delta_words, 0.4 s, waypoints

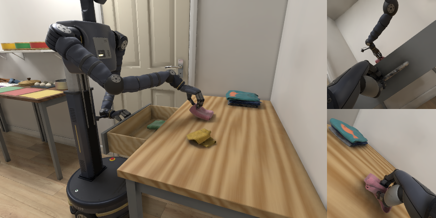R 180 313 966, 24 97 -7, 93 -25 -25, 6, tips 17 40 122, 21 62 125, 4 60 125, -13 56 122, -27 57 109. L -243 466 1101, 72 58 -38, -51 81 28, 0, tips 16 -42 122, 19 -56 124, 5 -55 124, -12 -55 121, -28 -58 109. Base. Camera 1172, -1 32 95, 100 2 0

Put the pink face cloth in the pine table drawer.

R left 2 up 36 ccw 4 tipright 3 close 6t500512495i499490497m500495498r500500500l500500500 L left 9 up 3 away 2 tipaway 0t503475487i500515494m500505498r500504498l501502499 B500500500
